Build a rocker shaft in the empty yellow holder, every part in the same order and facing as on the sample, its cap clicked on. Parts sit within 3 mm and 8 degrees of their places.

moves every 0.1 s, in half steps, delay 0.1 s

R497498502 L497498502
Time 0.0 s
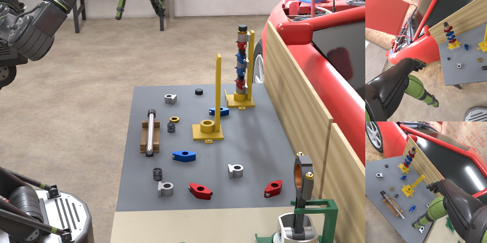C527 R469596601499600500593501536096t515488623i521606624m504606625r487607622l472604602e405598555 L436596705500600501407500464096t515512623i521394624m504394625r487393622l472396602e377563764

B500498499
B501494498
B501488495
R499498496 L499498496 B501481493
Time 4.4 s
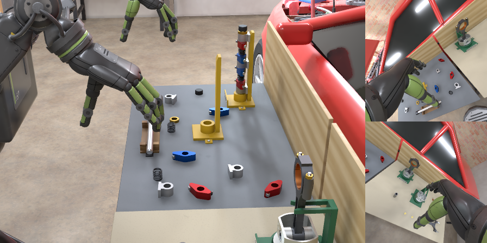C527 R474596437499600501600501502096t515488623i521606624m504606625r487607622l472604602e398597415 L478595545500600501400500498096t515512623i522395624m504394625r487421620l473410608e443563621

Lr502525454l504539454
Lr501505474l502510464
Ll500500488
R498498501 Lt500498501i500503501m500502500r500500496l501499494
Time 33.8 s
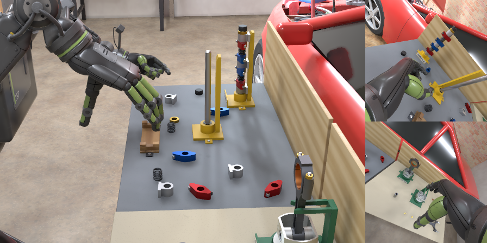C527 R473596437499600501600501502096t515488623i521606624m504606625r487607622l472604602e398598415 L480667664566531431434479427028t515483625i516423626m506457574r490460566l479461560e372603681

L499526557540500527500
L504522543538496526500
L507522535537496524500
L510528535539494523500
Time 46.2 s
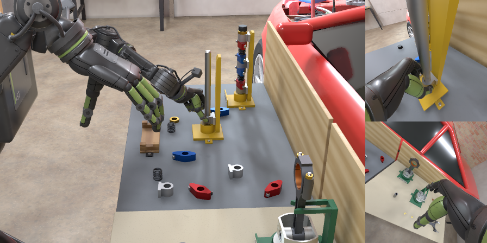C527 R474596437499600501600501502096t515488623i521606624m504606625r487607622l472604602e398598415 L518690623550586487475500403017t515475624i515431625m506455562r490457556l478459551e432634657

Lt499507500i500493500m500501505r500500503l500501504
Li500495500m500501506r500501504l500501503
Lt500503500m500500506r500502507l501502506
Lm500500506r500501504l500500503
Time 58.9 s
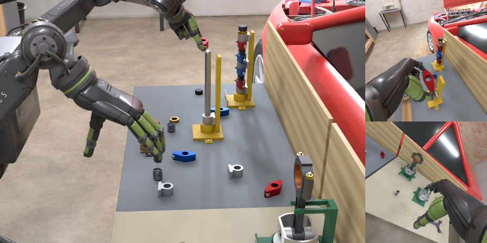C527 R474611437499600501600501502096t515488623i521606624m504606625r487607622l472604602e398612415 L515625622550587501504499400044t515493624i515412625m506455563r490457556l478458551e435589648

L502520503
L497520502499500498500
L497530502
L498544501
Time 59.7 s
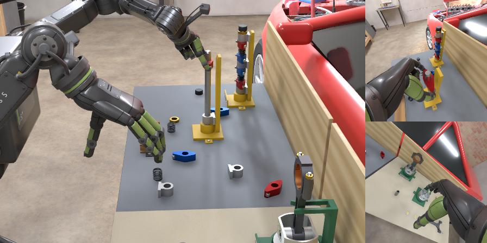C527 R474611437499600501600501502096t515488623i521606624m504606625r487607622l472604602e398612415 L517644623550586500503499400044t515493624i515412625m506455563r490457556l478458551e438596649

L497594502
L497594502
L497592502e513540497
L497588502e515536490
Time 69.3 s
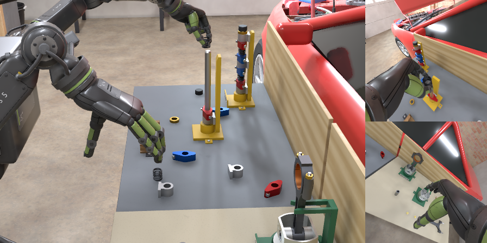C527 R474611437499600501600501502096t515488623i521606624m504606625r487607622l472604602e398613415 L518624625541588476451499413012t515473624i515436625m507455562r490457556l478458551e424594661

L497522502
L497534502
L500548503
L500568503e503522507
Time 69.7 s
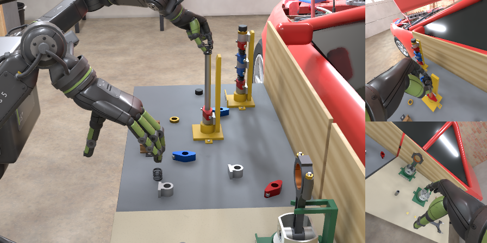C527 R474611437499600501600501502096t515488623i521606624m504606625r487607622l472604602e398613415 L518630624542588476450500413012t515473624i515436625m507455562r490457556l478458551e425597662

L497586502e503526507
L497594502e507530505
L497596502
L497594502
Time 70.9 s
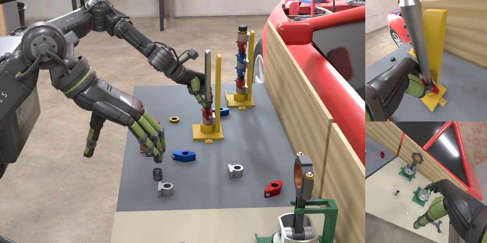C527 R474611437499600501600501502096t515488623i521606624m504606625r487607622l472604602e398612415 L518676625542588475450499413013t516473624i516436625m507455563r490457556l478458551e430613663

L498500501t500505500i499495500
Lt500507500i500492500m500501505r500502504l500502504
L498498501t500504500i500494500m500501506r500501504l500501503
Lm500500506r500502507l501502506
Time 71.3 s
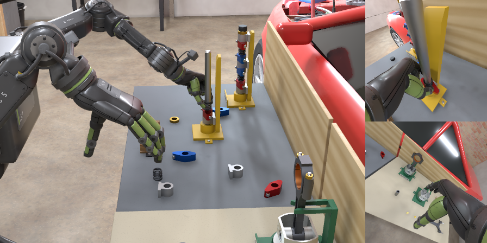C527 R474611437499600501600501502096t515488623i521606624m504606625r487607622l472604602e398612415 L518677625542588476450499413021t515478624i515430625m507455563r490457556l478459551e430614663

L497496502t500499500m499500506r500500504l501500503
L488488507m499500505r500500504l500500503
L476480514m500501504r500500502l500500502
L459470520502506499500m500500502r500500502
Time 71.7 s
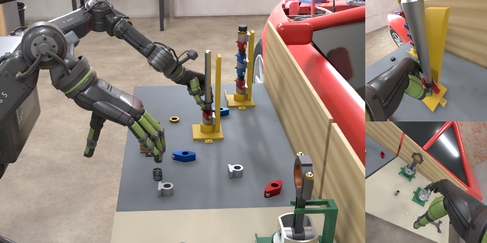C527 R474611437499600501600501502096t515488623i521606624m504606625r487607622l472604602e398612415 L518676625541588476450499413023t516479624i515427625m506456572r490459563l478460557e429613664

L446462522502514499500t499506500i500494500m500500502
L432466511502526499500t499518500i500482500m500500501r500500501l501500501
L424476492502538499500t500524500i500477500r500501501e415508545
L430494464502546499500e434506530
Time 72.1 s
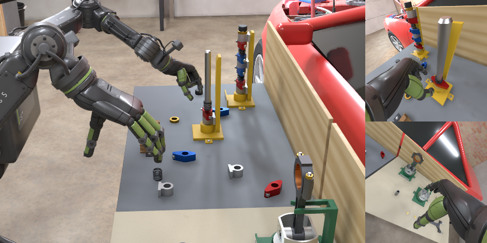C527 R474611437499600501600501502096t515488623i521606624m504606625r487607622l472604602e398612415 L507670629539588472442501419032t515485624i515420626m506456574r490459565l478460558e416613672

L444508443503552500500r500501501l500501501
L461520426503554500500t500504500
L475528418500552500500i500499500
L489534409498552501500
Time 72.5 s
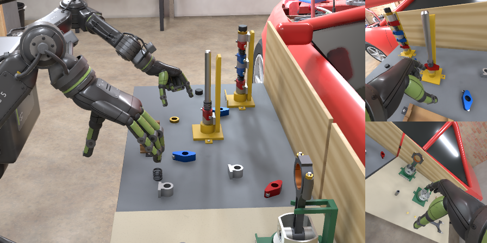C527 R473611437499600501600501502096t515488623i521606624m504606625r487607622l472604602e398613415 L494671617528588462416503446060t515504624i515403626m506457574r490460566l478461560e407615676

L500538408497552502500
L510544410497552502500e565494469
L518548417496550501500e570494462
L522548434496542501500e564496462
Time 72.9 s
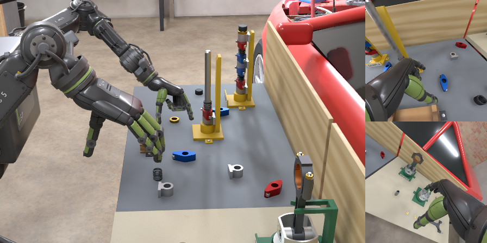C527 R474611437499600501600501502096t515488623i521606624m504606625r487607622l472604602e398612415 L493679597509588453402501482061t515505624i515402626m506457574r490460566l478461560e417615672

L521548455496532501500e552506466
L517536476497522500500e537510473
L511524491500514500500e520510487
L504510499500506500500e509504493
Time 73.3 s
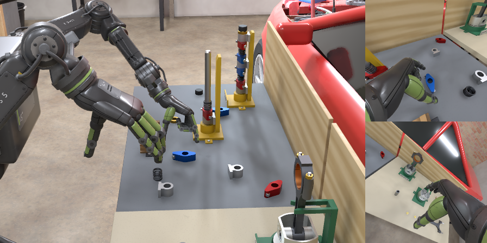C527 R474611437499600501600501502096t515488623i521606624m504606625r487607622l472604602e398613415 L497689586496587451400500508061t515505624i515402626m506457574r490460566l478461560e428616665

Le503502498
hold
hold
hold
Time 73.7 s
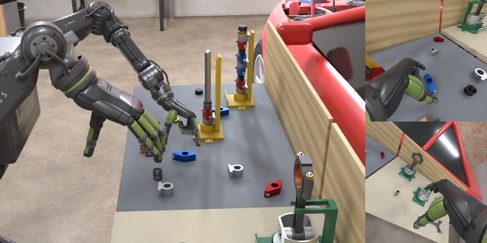C527 R474611437500600501600500502096t515488623i521606624m504606625r487607622l472604602e398612415 L497691585495587451401500510061t515505624i515402626m506457574r490460566l478461560e430616664

hold
L503504498
L506514495t500495500i500504500
L508526494
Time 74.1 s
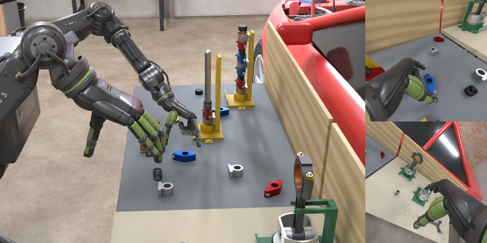C527 R474611437499600501600501502096t515488623i521606624m504606625r487607622l472604602e398613415 L498692585495587451401500510061t515505624i515402626m506457574r490460566l478461560e430617664

L506536495i500504500
L504534499t500496500i500504500
L501522502t500496500i500504500
L498510501t500496500i500504500
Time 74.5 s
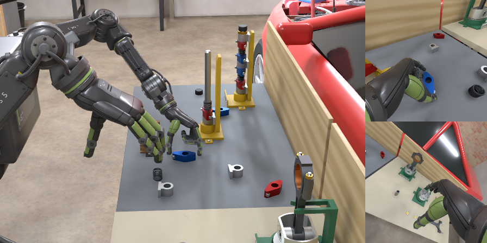C527 R474611437499600501600501502096t515488623i521606624m504606625r487607622l472604602e398613415 L499699584495587451401500510052t515499625i515408626m506457574r490460566l478461560e432622662

Lt500496500i500504500
Lt500496500i500504500
Lt500501500i500504500
Lt500496500
Lt500489500i500509500m500500497r500499498l501499498
L498496501t501481500i501515500r500500497
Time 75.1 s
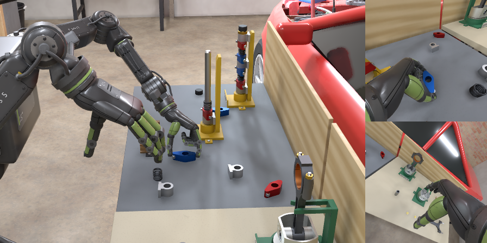C527 R474611437499600501600501502096t515488623i521606624m504606625r487607622l472604602e398613415 L499700584495587451401500510047t515496624i515412626m506457574r490460566l478461560e433623662

L498484501i501516499m500500497l501499497
L498468501500498500500t501482499i502518499m500500497r500500497
L498446504497490500500m500500497r500500497l501500498
L498430507494480499500m500500497r500500497l500500498e475482520
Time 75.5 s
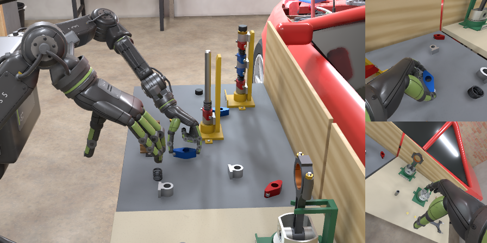C527 R474611437499600501600501502096t515488623i521606624m504606625r487607622l472604602e398613415 L499696584495587451400500509044t515494625i515413625m506456570r490460562l479460557e432621662

L499420511493468501500i501518499m500500497r500500497l500500498e470484524
L500416516491458502500e472490520
L499418521490452503500m500500497r500499497l500499498e474490518
L499424524490452503500e480486513
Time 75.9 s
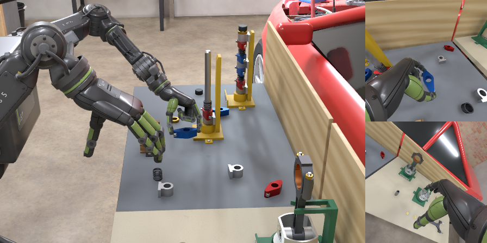C527 R474611437499600501600501502096t515488623i521606624m504606625r487607622l472604602e398613415 L500679586508584446402499483044t515494625i515413626m506456567r490460560l479460554e426618667

L498422527493452503500m500500497r500499498l500499498e488480507
L498428530494452505500e496474498
L499428531494452505500e501468494
L499428534495450507500m500499499r500499499l500499499
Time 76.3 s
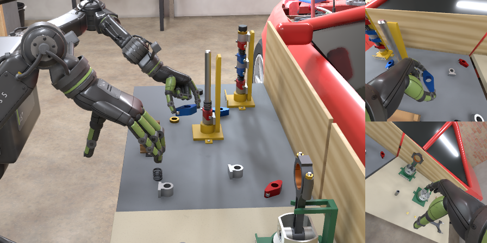C527 R474611437499600501600501502096t515488623i521606624m504606625r487607622l472604602e398613415 L501663592526581447414494449044t515494625i515413626m506456563r490459557l478459552e423615668

L499426537498450507500
L498428540501452507500
L501428543503452507500r499499499
L502428547503450507500e514454476
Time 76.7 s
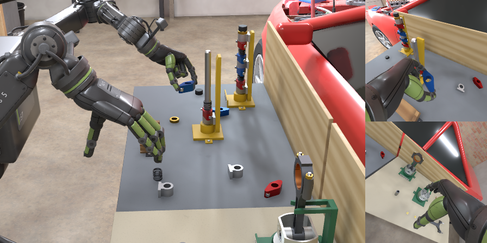C527 R474611437499600501600501502096t515488623i521606624m504606625r487607622l472604602e398612415 L501647601540582459439490421045t515494625i515413626m506455563r490458557l478458551e424607666

L502428550505450506500e513450472
L503428552509452505500e515454470
L507432553512454506500e518458468
L510438551511454504500e521464465
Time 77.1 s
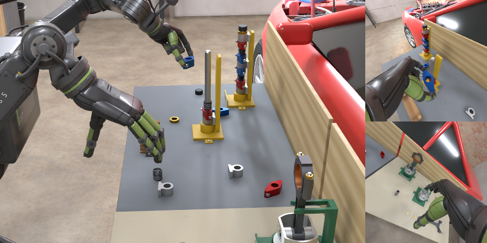C527 R474611437499600501600501502096t515488623i521606624m504606625r487607622l472604602e398613415 L502632612548585479472493404045t515494625i515413626m506455563r489457556l478458551e427598661

L512454544510458502500e519468467
L513468533508466501500e517468466
L512482521507478499500e512472470
L509492511504486499500e508482478
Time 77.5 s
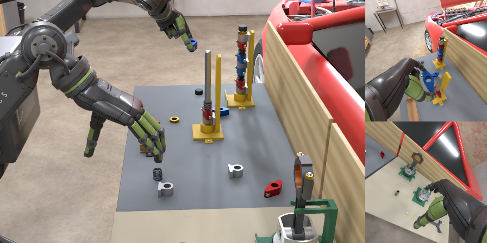C527 R474611437499600501600501502096t515488623i521606624m504606625r487607622l472604602e398612415 L505623621550587499500499400045t515494625i515413626m506455563r489457556l478458551e431590654

L505496506
L500498503500498500500
hold
hold
hold
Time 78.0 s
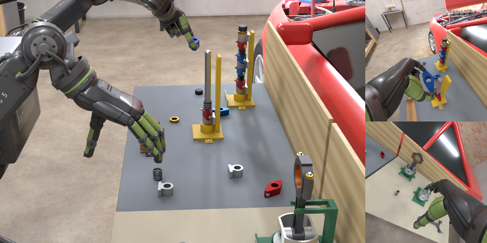C527 R474611437499600501600501502096t515488623i521606624m504606625r487607622l472604602e398613415 L506623622550587503505500400045t515494625i515413626m506455563r489457556l478458551e432588651

L511500504
L525500506500502500500
L541502506498504501500
L546504507498506501500
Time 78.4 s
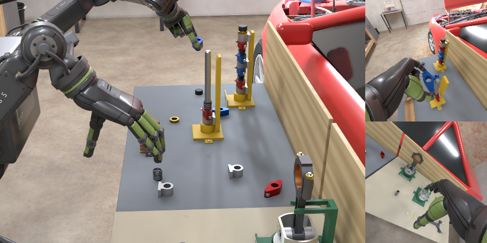C527 R474611437499600501600501502096t515488623i521606624m504606625r487607622l472604602e398613415 L510623623550587502504500400045t515494625i515413626m506455563r489457556l478458551e433589650

L535512505
L517518505
L504518502
L498520501
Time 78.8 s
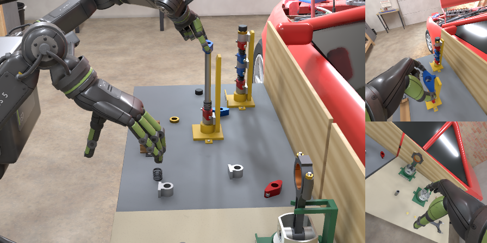C527 R474611437499600501600501502096t515488623i521606624m504606625r487607622l472604602e398613415 L517626623549587501501500400045t515494625i515413626m506455563r489457556l478458551e436591648

L497528502e501506504
L498538504e501508504
L497560502
L497580502
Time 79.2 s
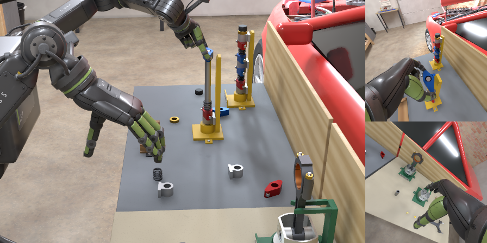C527 R474611437499600501600501502096t515488623i521606624m504606625r487607622l472604602e398612415 L517634623550587501501500400045t515494625i515413626m506455563r489457556l478458551e437592649

L498588504
L498590504e511534504
L497590502
L496586501
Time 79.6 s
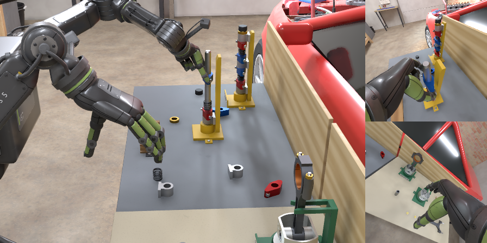C527 R474611437499600501600501502096t515488623i521606624m504606625r487607622l472604602e398613415 L517654624549587500501500400045t515494625i515413626m506455563r489457556l478458551e439600650

L497570502
L498550501
L498532501
L497522502t501486500i500513500
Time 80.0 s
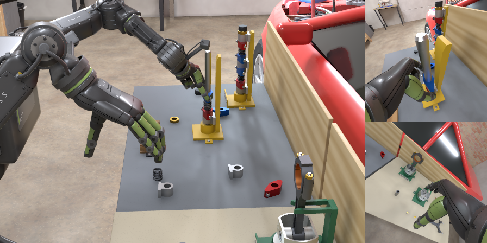C527 R474611437499600501600501502096t515488623i521606624m504606625r487607622l472604602e398613415 L517668623549587500501500400045t515494625i515413626m506455563r489457556l478458551e442608650

L497510502t500495500i500504500
Lt500501500i500499500e502494496
L498500504500500500500t499503500i500497500
Lt499505500i500495500
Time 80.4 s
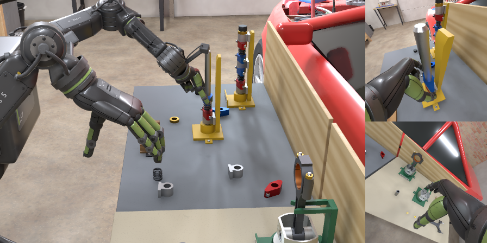C527 R474611437499600501600501502096t515488623i521606624m504606625r487607622l472604602e398613415 L517670623550587500501500400047t516496625i515412625m506455563r489457556l478458551e442609650

Lt499506500i500493500m500501505r500500503l501502503
L498498501i500495500m500502507r500501504l500501503
Lt500502500m500502508r500502507l500501504
Lm500500506r500501504
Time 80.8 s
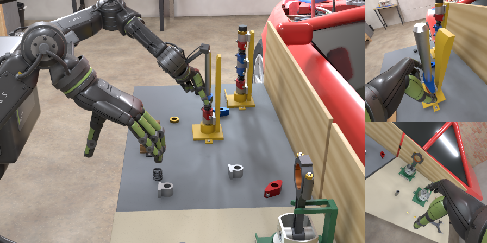C527 R474611437499600501600501502096t515488623i521606624m504606625r487607622l472604602e398613415 L517670624550587500501500400056t514502625i515405626m506457568r490458559l478459554e442608650

Lm500499504r500500504l501502504
L497496500m500499503r500500502
Lr500500502l501501503
Lr500500502
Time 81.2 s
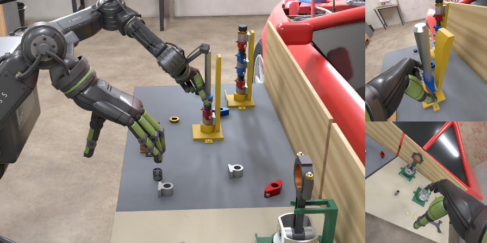C527 R474611437499600501600501502096t515488623i521606624m504606625r487607622l472604602e398613415 L517670623550587500501500400057t515502625i515405626m506457574r490459564l478461558e442608650

Lr500500502
hold
L494494502
L481486502
L469478499500504500500
L461472496500510500500
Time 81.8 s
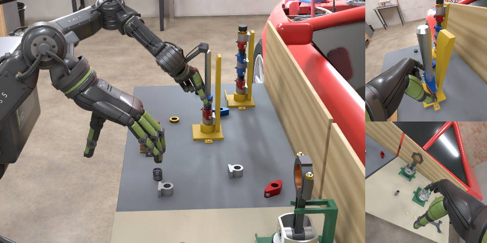C527 R474611437499600501600501502096t515488623i521606624m504606625r487607622l472604602e398613415 L516669623549587501501500400057t515502625i515405626m506457574r490459566l479461559e441608651

L459474481501520502500t500489500i500511500
L462482456502534503500
L468492434502542503500t500489500i500510500e493486503
L471498418505546503500t500498500i500502500e506486488
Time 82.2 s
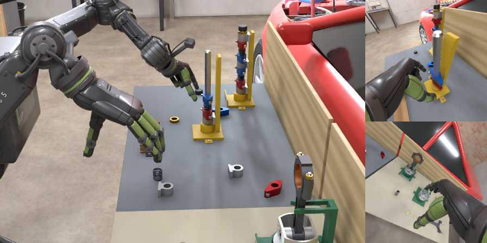C527 R474611437499600501600501502096t515488623i521606624m504606625r487607622l472604602e398613415 L507664618548587494486501401045t515494625i515413626m506457574r490459566l479461559e437605655

L473504409508548504500t501492500i501508500m500500498r500500498l500500499e515488478
L474508403509548505500t501500500i500502500m500500501r500501500l501500500e523494471
L475510405511548507500t500492499i500508499m500500499r500500499l500500499e527492463
L475512405511546507500t500502500i500497500m500500501r500500501l500500501e529492459
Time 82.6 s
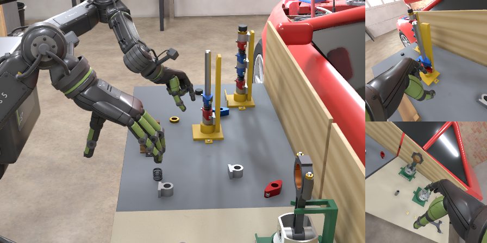C527 R474611437499600501600501502096t515488623i521606624m504606625r487607622l472604602e398613415 L502665598541590484453505412034t515488625i515420626m506457573r490459565l478461559e440603651

L475514405511546507500l500500501e531496452
L474516403512546508500i500495500e531496449
L472520404512546508500e530496445
L471522406512544508500e529498443
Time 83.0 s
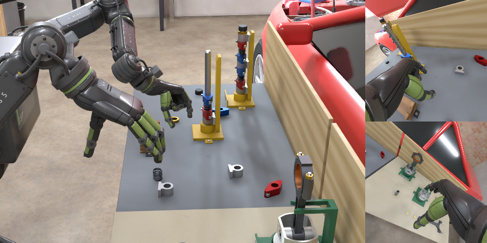C527 R474611437499600501600501502096t515488623i521606624m504606625r487607622l472604602e398612415 L496669577529594480425509434037t515489625i515418626m506457574r490459566l478461560e446601641

L470524408512544511500e528502442
L470526408512546511500e525506442
L470532411509546511500e522508441
L472540417509546511500
